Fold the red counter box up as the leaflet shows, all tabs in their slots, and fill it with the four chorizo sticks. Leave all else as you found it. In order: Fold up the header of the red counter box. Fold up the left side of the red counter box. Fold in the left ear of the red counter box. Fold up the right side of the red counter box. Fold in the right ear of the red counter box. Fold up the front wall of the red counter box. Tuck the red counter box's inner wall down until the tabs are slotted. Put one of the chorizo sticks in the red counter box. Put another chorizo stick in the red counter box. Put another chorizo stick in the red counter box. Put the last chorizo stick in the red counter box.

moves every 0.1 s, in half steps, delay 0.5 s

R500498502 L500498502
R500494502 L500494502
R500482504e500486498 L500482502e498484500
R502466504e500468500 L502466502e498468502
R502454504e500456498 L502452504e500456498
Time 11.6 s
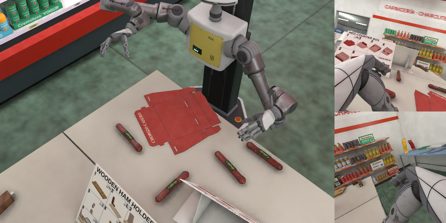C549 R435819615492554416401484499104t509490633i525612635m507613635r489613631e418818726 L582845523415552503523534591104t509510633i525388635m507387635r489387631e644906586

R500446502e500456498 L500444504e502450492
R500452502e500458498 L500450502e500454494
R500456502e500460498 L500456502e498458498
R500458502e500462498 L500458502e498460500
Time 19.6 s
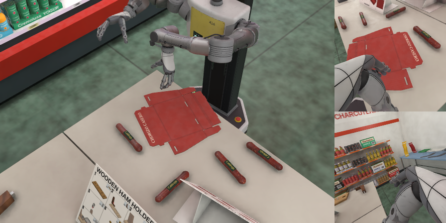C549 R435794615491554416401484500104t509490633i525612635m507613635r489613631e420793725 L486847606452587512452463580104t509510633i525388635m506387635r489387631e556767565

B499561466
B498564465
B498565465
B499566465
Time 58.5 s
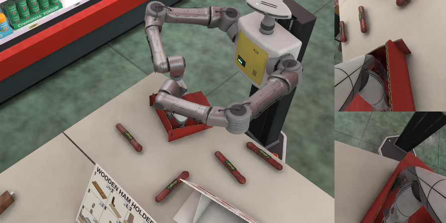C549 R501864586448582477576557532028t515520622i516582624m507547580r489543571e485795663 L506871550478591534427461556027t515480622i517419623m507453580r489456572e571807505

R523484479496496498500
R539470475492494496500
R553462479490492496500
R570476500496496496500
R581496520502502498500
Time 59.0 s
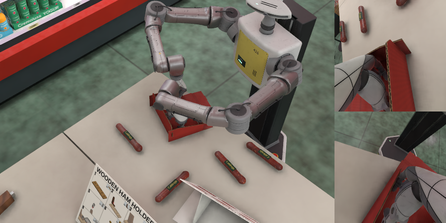C549 R501863586447582477575557532028t515520622i516582623m507547580r489543571e485794664 L506871550478591534427461556027t515480622i517419623m507453580r489456572e571807505

R589504530506504500500i500501500e507488472
R595506533508504500500e509486464
R597508533508504498500e511490458
R593514534508504498500
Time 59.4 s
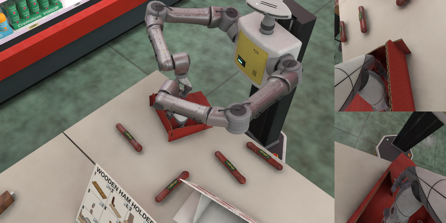C549 R511857582450581470575558532027t515520622i517581623m507547580r489543571e486792660 L506871550478591534427461556027t515480622i517419623m507453580r489456572e571807505

R581538530506502498500
R563564524504502498500
R536574515
R512568504
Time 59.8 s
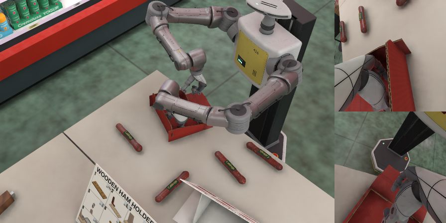C549 R530858589449582475576557532028t515520622i517581623m507547580r489543571e488788653 L506871550478591534427461556027t515480622i517419623m507453580r489456572e571808505

R490542496
R476514491
R468500487
R466496485
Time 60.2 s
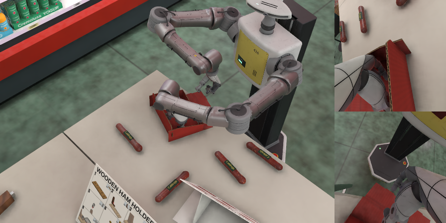C549 R545866595449583479577555533028t515520622i517582623m507547580r489543571e489791644 L507871550478591534427461556027t515480622i517419623m507453580r489456572e571808505

R478498489
hold
hold
R498486498500500500500
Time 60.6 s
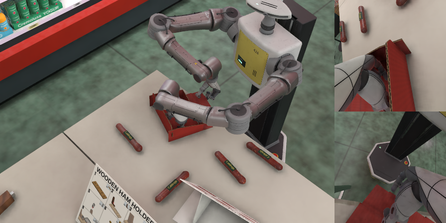C549 R543875594450584479577555533028t515520622i517582623m507547580r489543571e488798645 L506871550478591534427461556027t515480622i517419623m507453580r489456572e571808505

R496470498502500498500
R496458496504500494500
R492454494504500492500i500499500
R484448492504500490500i500498500
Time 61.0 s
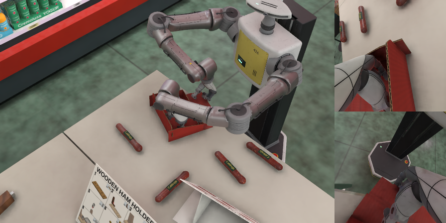C549 R539875592450584479577554533028t515520622i517582623m507547581r489543571e488798646 L507871550477591534427461556027t515480622i517419623m507453580r489456572e571808505

R476446489506500488500
R466448483506500488500i500495499
R457452481506500488500
R453460479504500490500i501494498
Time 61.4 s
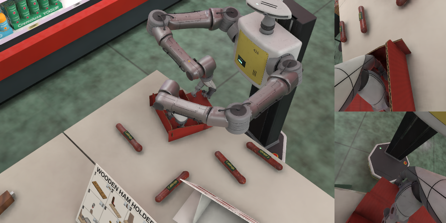C549 R538868592453586480579551534029t515520622i516583624m507547580r489543571e487795649 L506871550478591534427461556027t515480622i517419623m507453580r489456572e571808505

R453472477504500492500i501493498
R451480477504500494500i501493498
R451486477504500494500i501493498
R457494481504502494500
